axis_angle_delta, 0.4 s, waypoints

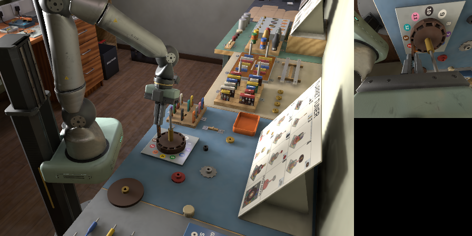R 321 -10 100, -14 -35 -93, 93 -36 0, 5. Base. Camera 433 -862 703, -5 82 -57, 100 5 -1

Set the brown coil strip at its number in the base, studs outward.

position: 0.1 0.1 -1.3; rotation: -0.17 -0.27 0.95 0.1; gripper: 0.0
base: 0.0 0.0 0.0
